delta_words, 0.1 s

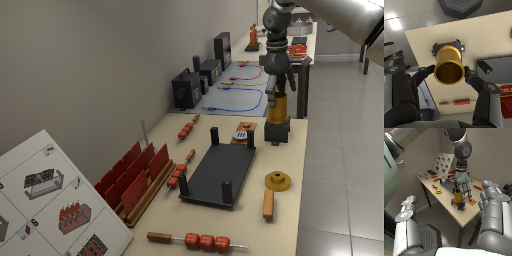R 463 202 959, -83 16 -53, -54 -2 84, 126, tips 0 -75 145, 23 74 147, 0 74 147, -23 74 147. L 218 381 882, 0 100 -1, -56 -1 -83, 49, tips 0 36 145, 23 -89 140, 0 -30 146, -23 -86 141. Base. Camera 515, -6 46 89, 99 12 0

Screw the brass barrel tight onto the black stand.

R right 0 tipaway 0 L right 1 cw 30 tipright 1 close 15t500476494i500503502m500531489r500504501
